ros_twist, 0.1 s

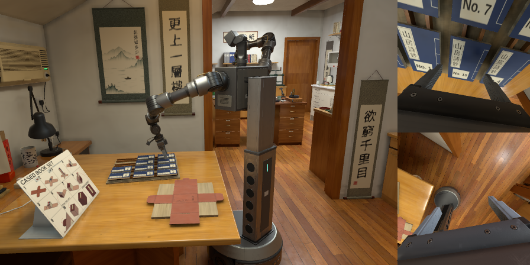R 416 -452 578, 0 0 -100, 0 -100 0, 110. L 443 364 74, -18 -25 -95, 80 -59 0, 96. Base. Camera -1046 1444 706, 70 -67 -25, -69 -72 -2

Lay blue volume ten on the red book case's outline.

right_twist: {linear: {x: 0.000, y: 0.000, z: 0.000}, angular: {x: 0.00, y: 0.00, z: 0.00}}
right_gripper: {position: 0.110}
left_twist: {linear: {x: 0.003, y: 0.001, z: -0.019}, angular: {x: 0.00, y: 0.00, z: 0.00}}
left_gripper: {position: 0.096}
cmd_vel: {linear: {x: 0.000, y: 0.000}, angular: {z: 0.00}}
